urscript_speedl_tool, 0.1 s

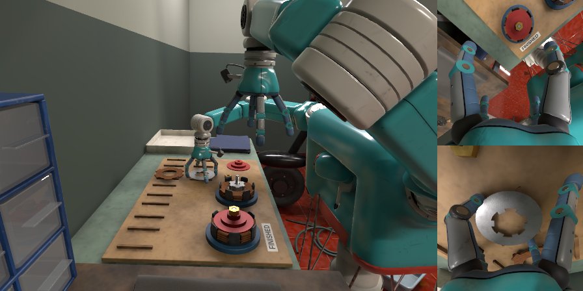R -60 439 977, 0 100 0, -96 0 -27, 103, tips 0 -60 124, 94 0 111, 0 56 123, -92 0 112. L 79 131 518, 0 100 0, 0 0 100, 126, tips 0 73 123, 73 0 123, 0 -73 123, -73 0 123. Base. Camera 1223, 1 31 95, 100 -2 0

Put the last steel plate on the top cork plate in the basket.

speedl(in_tool([0.000, 0.000, 0.000, 0.00, 0.00, 0.00]), a=5) # right
rq_move(80) # right
set_thumb([0.000, 0.024, -0.005]) # right
set_index([-0.014, 0.000, 0.003]) # right
set_middle([0.000, -0.015, -0.006]) # right
set_ring([0.021, 0.000, 0.011]) # right
speedl(in_tool([0.000, 0.000, 0.000, 0.00, 0.00, 0.00]), a=5) # left
rq_move(0) # left
set_thumb([0.000, 0.000, 0.000]) # left
set_index([0.000, 0.000, 0.000]) # left
set_middle([0.000, 0.000, 0.000]) # left
set_ring([0.000, 0.000, 0.000]) # left
set_base([0.000, 0.000, 0.00])
